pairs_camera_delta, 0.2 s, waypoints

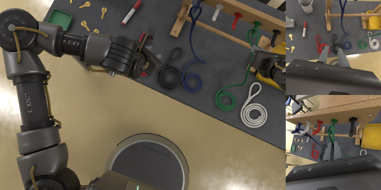R 367 -146 910, -12 -52 84, 97 12 21, 6. L 36 -139 942, 36 -26 89, 73 68 -10, 30. Camera 2081, -1 -13 -99

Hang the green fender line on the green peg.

R: position x=+4 y=-4 z=+13 rotation rx=+0.1 ry=+0.1 rz=+0.0 grip=-6 | L: position x=+0 y=+0 z=+0
